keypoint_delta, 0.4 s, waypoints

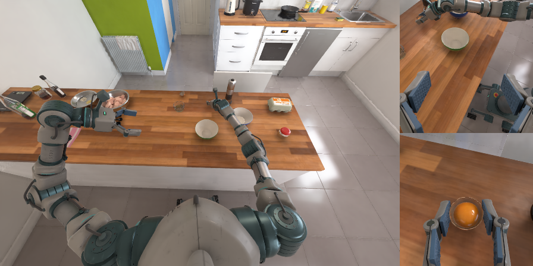R 86 723 748, -25 58 77, 95 -1 32, 45. L -239 416 316, 77 56 30, 41 -6 -91, 96. Base. Camera 1466, 0 84 54, 100 0 0

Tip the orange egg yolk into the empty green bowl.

R492457438500501499491502498 L500500500500500500500500500 B500500500
